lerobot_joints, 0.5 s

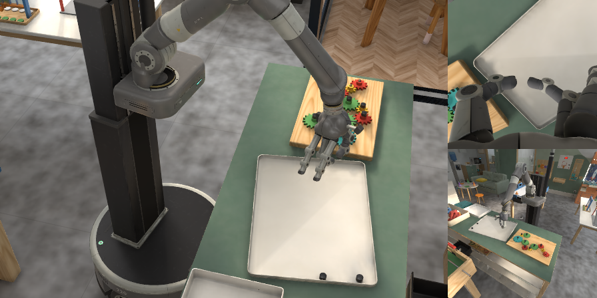R joints -7 39 4 100 -31 36 129, 669 70 112, 21 -11 -97, -35 -94 3, 19, tips 0 -22 158, 30 124 157, 0 20 160, -30 124 157. Torso joints 796. Base. Camera 950 -1252 1350, -34 66 -67, 89 46 0
{"j1.pos": -7.4, "j2.pos": 39.5, "j3.pos": 3.9, "j4.pos": 100.5, "j5.pos": -31.1, "j6.pos": 36.0, "j7.pos": 129.3, "grip.pos": 12, "thumb_x.pos": 0.0, "thumb_y.pos": -22.5, "thumb_z.pos": 157.8, "index_x.pos": 30.3, "index_y.pos": 124.3, "index_z.pos": 156.8, "middle_x.pos": 0.0, "middle_y.pos": 19.5, "middle_z.pos": 159.9, "ring_x.pos": -30.3, "ring_y.pos": 124.5, "ring_z.pos": 156.7, "t1.pos": 796.4, "forward.pos": 0.0, "left.pos": 0.0, "turn_left.pos": 0.0}

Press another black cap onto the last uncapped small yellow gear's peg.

{"j1.pos": 2.4, "j2.pos": 43.3, "j3.pos": 2.1, "j4.pos": 92.6, "j5.pos": -28.9, "j6.pos": 41.1, "j7.pos": 127.0, "grip.pos": 12, "thumb_x.pos": 0.0, "thumb_y.pos": -21.9, "thumb_z.pos": 157.9, "index_x.pos": 30.3, "index_y.pos": 124.6, "index_z.pos": 156.6, "middle_x.pos": 0.0, "middle_y.pos": 18.8, "middle_z.pos": 159.8, "ring_x.pos": -30.3, "ring_y.pos": 124.1, "ring_z.pos": 157.3, "t1.pos": 796.4, "forward.pos": 0.1, "left.pos": 0.0, "turn_left.pos": 0.0}
